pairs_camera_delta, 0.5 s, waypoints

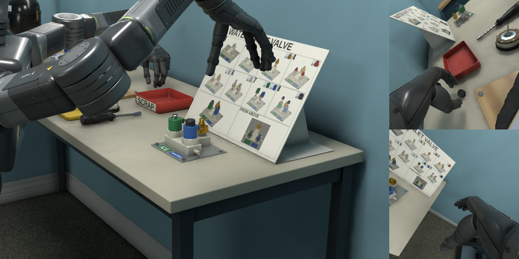R 81 -125 1287, -1 95 31, 85 -16 50, 96, tips 15 -12 123, 21 106 124, 4 106 125, -13 107 122, -28 104 102. L -137 -157 2139, -1 95 31, -63 -25 74, 35, tips 15 -22 124, 23 -72 125, 6 -72 125, -10 -40 66, -21 -39 60. Camera 564, 1 -95 -31

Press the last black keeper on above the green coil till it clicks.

R: position x=+0 y=+0 z=+0 rotation rx=+0.1 ry=+0.0 rz=+0.0 | L: position x=+2 y=+30 z=+9 rotation rx=+0.1 ry=+0.0 rz=+0.0 grip=-1 thumb thumb_x=+0 thumb_y=+0 thumb_z=+0 middle middle_x=+0 middle_y=+0 middle_z=+0 ring ring_x=+0 ring_y=+0 ring_z=+0 little little_x=+0 little_y=+0 little_z=+0
